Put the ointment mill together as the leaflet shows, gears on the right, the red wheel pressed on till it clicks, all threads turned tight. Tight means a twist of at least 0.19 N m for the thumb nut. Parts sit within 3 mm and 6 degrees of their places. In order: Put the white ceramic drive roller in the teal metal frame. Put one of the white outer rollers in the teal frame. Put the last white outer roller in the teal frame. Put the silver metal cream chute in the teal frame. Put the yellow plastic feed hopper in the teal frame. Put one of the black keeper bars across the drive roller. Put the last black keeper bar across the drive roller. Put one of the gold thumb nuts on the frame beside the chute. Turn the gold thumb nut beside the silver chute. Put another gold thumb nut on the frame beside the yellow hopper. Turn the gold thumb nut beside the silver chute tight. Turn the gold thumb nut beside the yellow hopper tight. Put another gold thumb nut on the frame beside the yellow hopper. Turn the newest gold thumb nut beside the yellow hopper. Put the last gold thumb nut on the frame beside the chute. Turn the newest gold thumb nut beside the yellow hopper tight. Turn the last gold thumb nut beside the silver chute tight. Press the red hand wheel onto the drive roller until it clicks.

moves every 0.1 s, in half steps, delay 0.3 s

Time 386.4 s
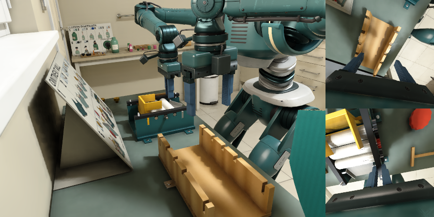C523 R505578459499600500467500594012e482508529 L525556374500600500588500548088e594503344

hold
R500500500500500500510
R500500500500500500504
hold
hold
R500486500
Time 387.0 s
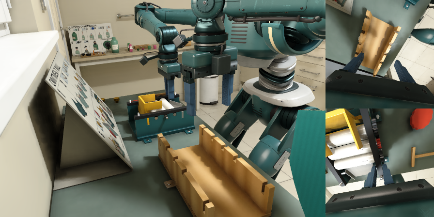C523 R505579459499600500467500594022e482508529 L525556374500600500588500548088e594503344

R500464500e503474503
R485446506500506500500
R458442518500514500500
R430454534500530500500
R410472550500548500500
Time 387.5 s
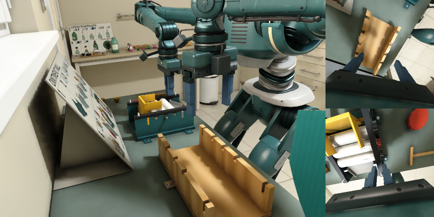C523 R505574460499600500467500594016e482506530 L525556374500600500588500548088e594503344

R399490559500562500500
R397506565501566498500
R399522564501566498500e511510556
R402534563500566500500
R400542554501566503500
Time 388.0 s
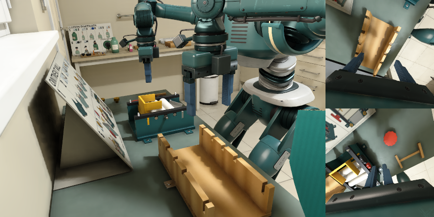C523 R483566471499600500507500600016e484502545 L525556374500600500588500548088e594503344

R398548542502564501500
R395548525500564500500
R391544506500564500500
R396536491502556501500
R406526480501538503500
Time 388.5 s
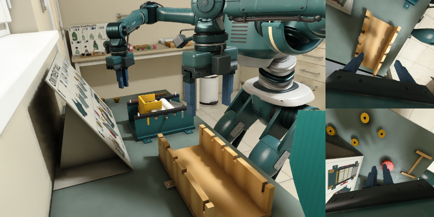C523 R456576485500600500563500578016e486507554 L525556374500600500588500548088e594503344

R431524480499520502500
R465528486499508502500
R490524492
R499512496
hold
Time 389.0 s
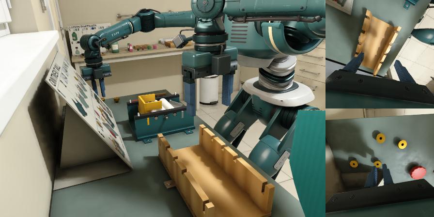C523 R432584483501600500587499549016e482515539 L525556374500600500588500548088e594503344

hold
hold
R499514497500500500523
R499528497
R501532498
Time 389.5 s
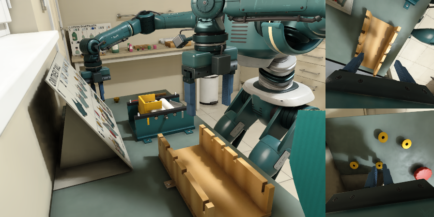C523 R432587483500600500587500549016e482517537 L525556374500600500588500548088e594503344

R501524498
R500522500
R500520500
R500512500
hold
